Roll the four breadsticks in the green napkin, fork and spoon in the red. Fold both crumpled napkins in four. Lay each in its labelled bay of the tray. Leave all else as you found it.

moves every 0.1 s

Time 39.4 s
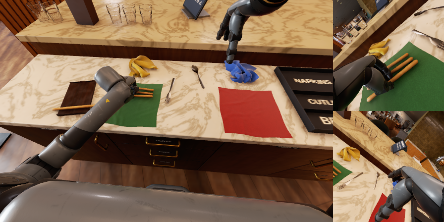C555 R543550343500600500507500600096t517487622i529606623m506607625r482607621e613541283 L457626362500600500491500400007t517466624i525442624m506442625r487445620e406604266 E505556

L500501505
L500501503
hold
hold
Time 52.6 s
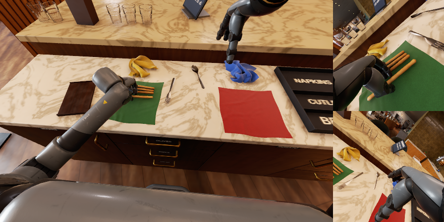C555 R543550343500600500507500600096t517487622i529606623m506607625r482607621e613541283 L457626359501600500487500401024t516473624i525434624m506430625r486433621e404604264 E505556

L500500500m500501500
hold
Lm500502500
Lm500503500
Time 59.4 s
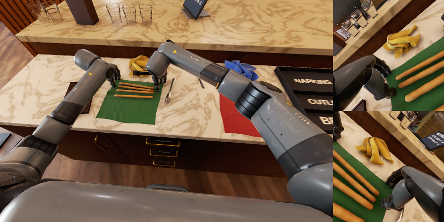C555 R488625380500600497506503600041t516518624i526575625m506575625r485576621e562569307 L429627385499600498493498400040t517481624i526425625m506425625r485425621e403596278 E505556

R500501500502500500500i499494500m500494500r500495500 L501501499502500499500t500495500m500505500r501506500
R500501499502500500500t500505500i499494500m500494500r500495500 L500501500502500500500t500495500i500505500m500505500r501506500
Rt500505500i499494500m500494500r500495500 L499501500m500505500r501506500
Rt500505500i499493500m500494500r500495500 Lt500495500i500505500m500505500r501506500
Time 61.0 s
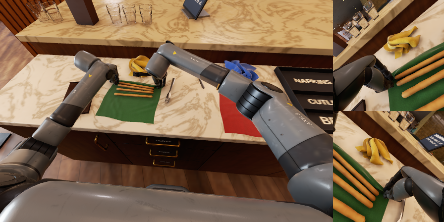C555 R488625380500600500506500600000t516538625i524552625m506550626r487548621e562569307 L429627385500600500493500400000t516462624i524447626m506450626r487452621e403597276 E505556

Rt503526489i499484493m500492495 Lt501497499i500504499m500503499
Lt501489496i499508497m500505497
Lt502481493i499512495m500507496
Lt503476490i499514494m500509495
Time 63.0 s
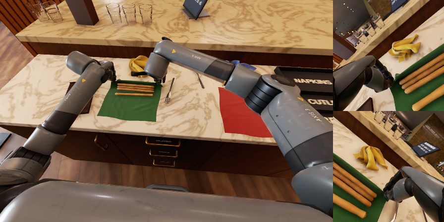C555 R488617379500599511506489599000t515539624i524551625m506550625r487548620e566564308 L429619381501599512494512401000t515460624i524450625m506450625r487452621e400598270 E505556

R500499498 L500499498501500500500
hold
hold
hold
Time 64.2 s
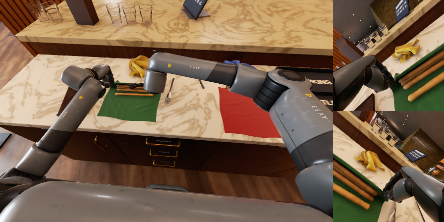C555 R488616373502596529506471595000t515539624i524551625m506550625r487548621e570560308 L429618375502596529494529405000t515460624i524451624m506450626r487452621e399602256 E505556

R500501489507500499500e502494501 L499502488507500500500
R499502489507500499500e498492502 L499502488507500500500
R499503489507500499500e497493502 L499503489508500499500
R499503489507500500500e496494502 L499504489508500499500
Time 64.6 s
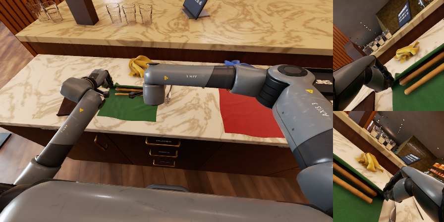C555 R488617368503592539506461592000t515539624i524551625m506550625r487548620e570557309 L428619370503592540494540408000t515460624i524451624m506450626r487452621e401606247 E505556

R499503490507500500500e496493502 L500504489507500500500
R500504491506500499500e495493502 L500504490506500500500
R500504493504500499500e492490503 L499504493504500500500
R500503495503500500500e492490503 L499503495503500500500
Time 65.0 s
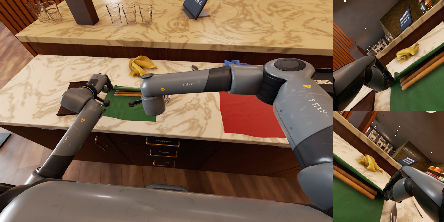C555 R488618365503588547506453588000t515539624i524551625m506550625r487548620e567554310 L428620367503588547494547412000t515460624i524451624m506450626r487452621e404608239 E505556

hold
hold
hold
hold
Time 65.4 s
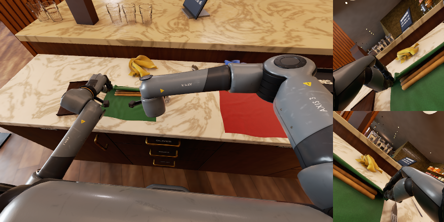C555 R488618365503588548506452588000t515539624i524551625m506550625r487548620e567552310 L428620366503588548494548412000t515460624i524451624m506450626r487452621e404608237 E505556

R500500498 L500501498
R500501496e496494501 L500501497
R500501495e495490502 L500501495
R500501494e495492501 L499501493
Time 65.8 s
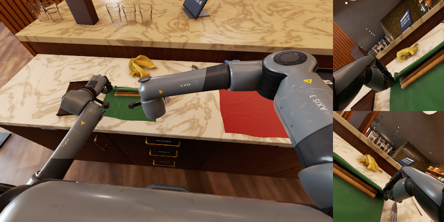C555 R487618363503588548506452588000t515539624i524551625m506550625r487548620e566550310 L428620365503588548494548412000t515460624i524451624m506450626r487452621e405608236 E505556

R500502492499500500500e497493501 L499502492
R500503492498500500500e495493501 L499503492
R499504492e494495501 L499504492
R499503493499500500500e494493501 L499503493
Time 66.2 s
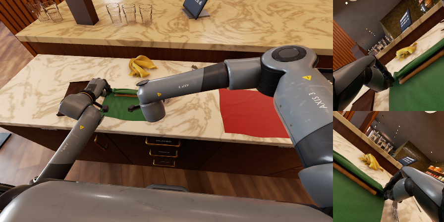C555 R487620360503589546506454589000t515539624i524551625m506550625r487548620e564547311 L428622361503588548494548412000t515460624i524451624m506450626r487452621e405608232 E505556

R500504493e496494501 L500504493
R500503494499500500500e496494501 L500504494
R501503495e496494501 L500504495
R500503497499500500500e495493502 L500503497
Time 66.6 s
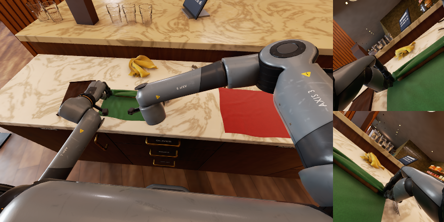C555 R487621358503589545506455589000t515539624i524551625m506550625r487548620e562545311 L428623359503588548495548412000t515460624i524451624m506450626r487452621e406608229 E505556

hold
hold
hold
L500500500
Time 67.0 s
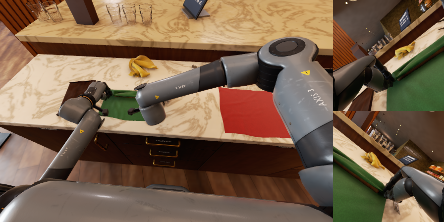C555 R487622357503589545506455589000t515539624i524551625m506550625r487548620e561544311 L428623359503588548494548412000t515460624i524451624m506450626r487452621e406608229 E505556

hold
hold
hold
hold
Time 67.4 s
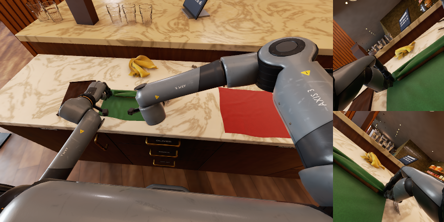C555 R487622357503589545506455589000t515539624i524551625m506550625r487548620e561544311 L428623359503588548494548412000t515460624i524451624m506450626r487452621e406608229 E505556

hold
hold
hold
hold
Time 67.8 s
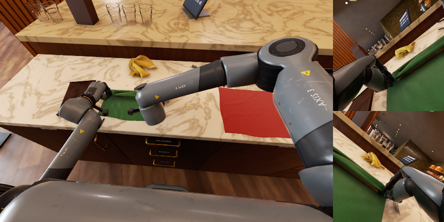C555 R487622357503589545506455589000t515539624i524551625m506550625r487548620e561544311 L428623359503588548494548412000t515460624i524451624m506450626r487452621e406608229 E505556

hold
hold
hold
hold
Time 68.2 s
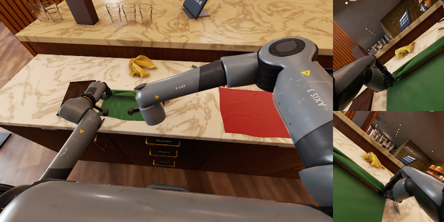C555 R487622357503589545506455589000t515539624i524551625m506550625r487548620e561544311 L428623359503588548494548412000t515460624i524451624m506450626r487452621e406608229 E505556

hold
hold
hold
hold
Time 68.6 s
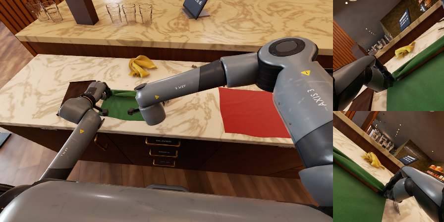C555 R487622357503589545506455589000t515539624i524551625m506550625r487548620e561544311 L428623359503588548494548412000t515460624i524451624m506450626r487452621e406608229 E505556

hold
hold
hold
hold
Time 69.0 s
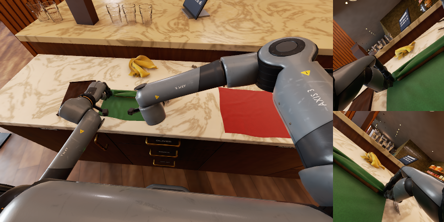C555 R487622357503589545506455589000t515539624i524551625m506550625r487548620e561544311 L428623359503588548494548412000t515460624i524451624m506450626r487452621e406608229 E505556

hold
hold
hold
hold
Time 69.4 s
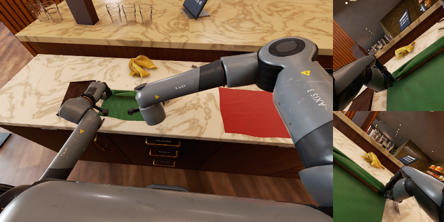C555 R487622357503589545506455589000t515539624i524551625m506550625r487548620e561544311 L428623359503588548494548412000t515460624i524451624m506450626r487452621e406608229 E505556

hold
R501500499e498496500
Rt503518493i499490496m500497498r500504501e495493501 L500499499t504484494i499507497m500504497r500496500
R500499498t502500498i501508501m500510500r499514502 L499499498t502501498i501489502m500490500r499487501
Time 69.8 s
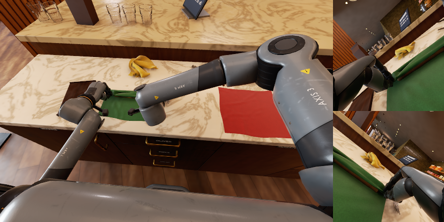C555 R487622357503589545506455589000t515539624i524551625m506551625r487550621e560543311 L428624359503588548494548412000t515460623i524450625m506449625r487450621e406608229 E505556

Rt502484500i502518501m500525502r498524502e495492500 L499499498t502518500i502478501m500482500r498477500
R500499498t501479499i502521500m500520500r498525501e493490500 L500499498t501523501i502479501m500481500r498476501
R500498499t500480500i502516499r499515499e494491500 Lt500520501i501485500m500487499r499485499
R500499499t500490500i501510499m500506498e497495500 L500499499t500509500i501492499m500491499
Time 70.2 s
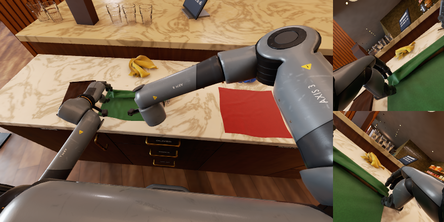C555 R487621357503589545506455589035t517520623i526572625m506572625r485575622e558539311 L427623358503588548495548412035t517480624i526428626m506429625r485426621e406608228 E505556

hold
Lr500499500
hold
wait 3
R500499497499500500500 L500499497
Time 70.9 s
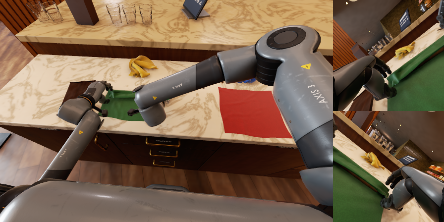C555 R487621356503589545506455589041t517518624i526575625m506576624r485575621e557539311 L427623358503588548495548412040t517482624i526425625m506425624r485425621e406608228 E505556

R500499494 L500499494499501500500
R500497492498500500500 L500498492498501500500
R499496491497500500500 L500496491496500500500
R499494492497500500500 L499494492495499500500
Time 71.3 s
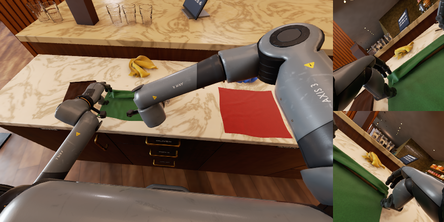C555 R487621353503591542506458591041t517518624i526575625m506576624r485575621e558538311 L427622355503589545494545411040t517482624i526425625m506425624r485425621e404606226 E505556

R501493495496501500500 L499492495495500500500
R502491497495501500500 L500490498494500500500
R503489498495500501500 L500488499494500501500
R504487499495500501500 L500487499494500501500
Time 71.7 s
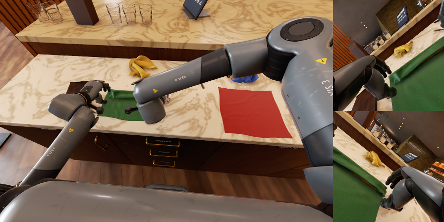C555 R487617351502593536507464593041t517518624i526575625m506576624r485575621e561535311 L427618353502593537494537407040t517482624i526425625m506425624r485425621e399603229 E505556

R504486500495500500500 L501486499494500500500
R503488500496500500500 L501488500495500500500
R502492499497500500500 L500491500496500501500e490493510
R502496500498500500500
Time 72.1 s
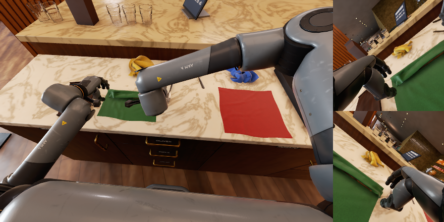C555 R489612351502595530507470595041t517518624i526575625m506576624r485575621e564531310 L427614353502595530494530405040t517482624i526425625m506425624r485425621e394600234 E505556

L500499500499500500500
hold
hold
R497500504497500500500i500501500r500501500 L503500504497500500500t500501500i500499500m500499500r500499500
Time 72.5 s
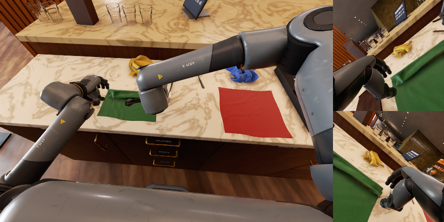C555 R489611351502596529507470595041t517518624i526575625m506576624r485575621e565531310 L427613353502596529494529405040t517482624i526425625m506425624r485425621e394599234 E505556

R494500509494500500500 L506500508494500500500
R490500515490500501500 L508500513490500501500
R488501519487500501500 L511500515487500501500
R487501521486500501500 L512500516486500501500
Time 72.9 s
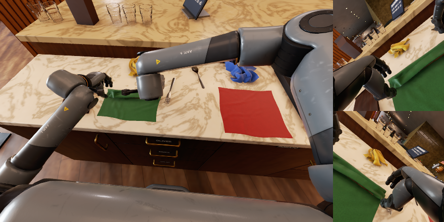C555 R486611355502598519507481598042t517518624i526576625m506576624r485576621e563532310 L430613356501598519493519402042t517483624i526424625m506424624r485424621e392597248 E505556

R487501520486500502500 L512500516486500501500
R487500517486500502500 L512500514486500501500
R489501515486500502500 L510501513486500501500
R490502513487500502500 L508502511487500501500
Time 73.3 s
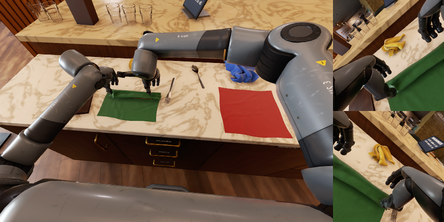C555 R479612363500600494507506600042t517518624i526576625m506576624r485576621e558538311 L435614363500600494493494400042t517483624i526424625m506424624r485424621e394594265 E505556

R492503512488500501500 L508502509487500501500
R494504509488500501500 L506502507488500501500
R495503507489500501500 L504503506489500501500
R497505504490500500500 L503505503489499501500
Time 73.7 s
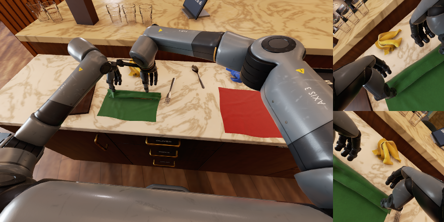C555 R477613366498597477506523597042t517518624i526576625m506576624r485576621e553543311 L438615365499598478493478403042t517483624i526424625m506424624r485424621e398591276 E505556

R497508501490500500500 L503508502490499502500
R499513499491500499500 L501514500491499503500
R499517498493500499500 L501517499492500503500
R498516497495500499500 L501516499494500502500
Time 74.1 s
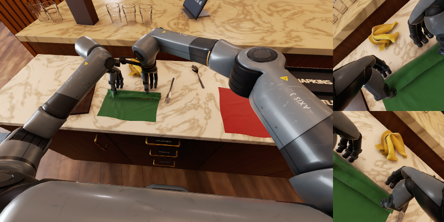C555 R476618367496593463505537593042t517518624i526576625m506576624r485576621e548549311 L438619365499593464493464407042t517483624i526424625m506424624r485424621e400590281 E505556

R499512498497501498500 L500512499496499502500
R500506498 L500506499
R500502498501500498500 L500502499
R500500499
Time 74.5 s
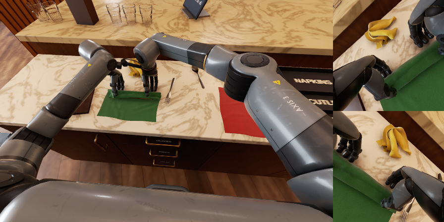C555 R476622366496591458506542591042t517518624i526576625m506576624r485576621e547551310 L438624365499592460493460408042t517483624i526424625m506424624r485424621e401591281 E505556

hold
hold
R500500499502500500500 L500501500499499501500
R500500499503501501500 L499501500500499499500
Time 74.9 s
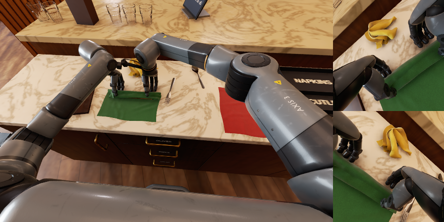C555 R476622366495591459505541591042t517518624i526576625m506576624r485576621e547551310 L438624365499592460493460408042t517483624i526424625m506424624r485424621e401591281 E505556

R501501499504502502500 L499501499502498497500
R502501499505502502500 L499501499503498497500
R501501498506501502500 L499501499505498497500
R501500498507500501500 L499500498506499498500
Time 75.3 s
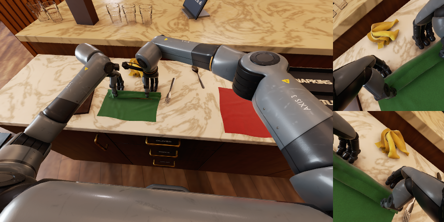C555 R476623366491594467506534594042t517518624i526576625m506576624r485576621e552551311 L438625365505594466494466406042t517483624i526424625m506424624r485424621e400592278 E505556

R501499496507500500500 L499500496506500499500
R500499494507500500500 L499499494507500499500
R499499492507500500500 L499499493507500499500
R500499492507500499500 L499499493507500500500
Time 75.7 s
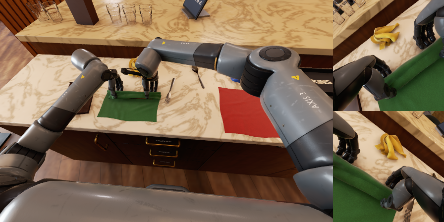C555 R476622363491597477506524597042t517518624i526576625m506576624r485576621e556548311 L438624363506597476493476403042t517483624i526424625m506424624r485424621e398595272 E505556

R500499493507500499500 L500499494507500500500
R500499494507500500500 L500500494508500499500
R500500494507500499500 L500501495508500499500
R499500494507500499500 L500501495507500500500
